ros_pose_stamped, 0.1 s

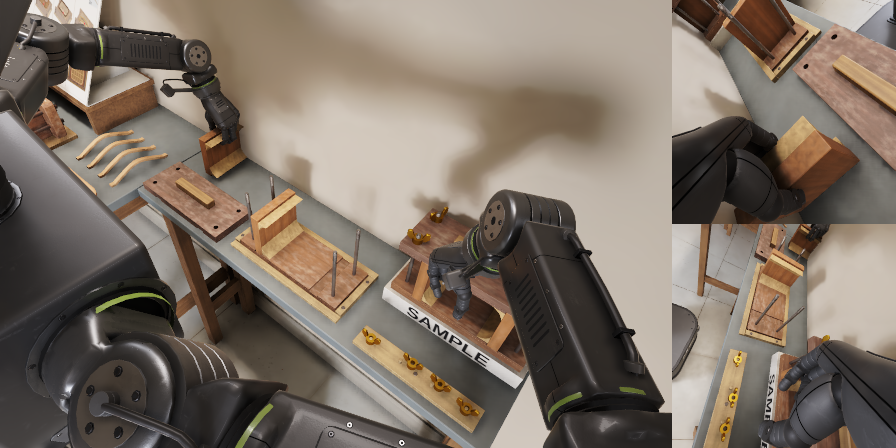R 428 -282 242, -12 -25 -96, 39 88 -27, 21, tips 13 16 104, 13 63 105, 5 37 63, -8 34 56, -17 33 50. L 534 415 98, 6 30 -95, -12 95 29, 16, tips 13 -23 104, 19 -52 105, 5 -52 105, -9 -34 53, -18 -33 48. Base. Camera 66 -385 761, 51 44 -74, 68 -73 3
right_pose: {position: {x: 0.4277, y: -0.2816, z: 0.2418}, orientation: {x: -0.208, y: -0.968, z: 0.134, w: 0.031}}
right_gripper: {position: 0.0211}
right_thumb: {thumb_x: 0.0128, thumb_y: 0.0160, thumb_z: 0.1045}
right_index: {index_x: 0.0131, index_y: 0.0626, index_z: 0.1053}
right_middle: {middle_x: 0.0051, middle_y: 0.0367, middle_z: 0.0625}
right_ring: {ring_x: -0.0082, ring_y: 0.0337, ring_z: 0.0559}
right_little: {little_x: -0.0174, little_y: 0.0329, little_z: 0.0503}
left_pose: {position: {x: 0.5335, y: 0.4151, z: 0.0983}, orientation: {x: -0.053, y: 0.987, z: 0.149, w: 0.039}}
left_gripper: {position: 0.0159}
left_thumb: {thumb_x: 0.0128, thumb_y: -0.0232, thumb_z: 0.1043}
left_index: {index_x: 0.0193, index_y: -0.0518, index_z: 0.1046}
left_middle: {middle_x: 0.0049, middle_y: -0.0516, middle_z: 0.1051}
left_ring: {ring_x: -0.0086, ring_y: -0.0338, ring_z: 0.0532}
left_little: {little_x: -0.0175, little_y: -0.0328, little_z: 0.0479}
base: {forward: 0.0000, left: 0.0000, turn_left: 0.000}

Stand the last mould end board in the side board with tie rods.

right_pose: {position: {x: 0.4273, y: -0.2817, z: 0.2419}, orientation: {x: -0.208, y: -0.969, z: 0.133, w: 0.031}}
right_gripper: {position: 0.0212}
right_thumb: {thumb_x: 0.0129, thumb_y: 0.0161, thumb_z: 0.1045}
right_index: {index_x: 0.0131, index_y: 0.0627, index_z: 0.1053}
right_middle: {middle_x: 0.0058, middle_y: 0.0368, middle_z: 0.0622}
right_ring: {ring_x: -0.0083, ring_y: 0.0336, ring_z: 0.0563}
right_little: {little_x: -0.0180, little_y: 0.0329, little_z: 0.0502}
left_pose: {position: {x: 0.5309, y: 0.4016, z: 0.1413}, orientation: {x: -0.096, y: 0.983, z: 0.151, w: 0.032}}
left_gripper: {position: 0.0013}
left_thumb: {thumb_x: 0.0147, thumb_y: -0.0443, thumb_z: 0.0969}
left_index: {index_x: 0.0184, index_y: -0.0431, index_z: 0.1016}
left_middle: {middle_x: 0.0044, middle_y: -0.0400, middle_z: 0.1001}
left_ring: {ring_x: -0.0086, ring_y: -0.0338, ring_z: 0.0513}
left_little: {little_x: -0.0170, little_y: -0.0328, little_z: 0.0459}
base: {forward: 0.0000, left: 0.0001, turn_left: 0.000}
